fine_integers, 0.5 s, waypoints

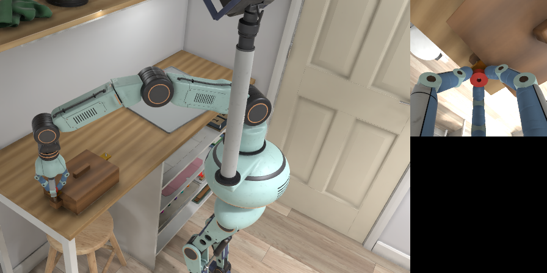R 388 568 97, 0 0 -100, -93 -36 0, 21, tips 0 -18 146, 16 9 146, -16 9 146. Base. Camera -456 1164 1115, 37 -71 -60, -83 -54 13
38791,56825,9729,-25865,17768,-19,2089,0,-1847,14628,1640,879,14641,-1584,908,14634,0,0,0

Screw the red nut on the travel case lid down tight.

38771,56753,9765,-12435,28806,-51,403,0,-391,13956,-231,-95,13577,206,-51,13587,-1,0,0
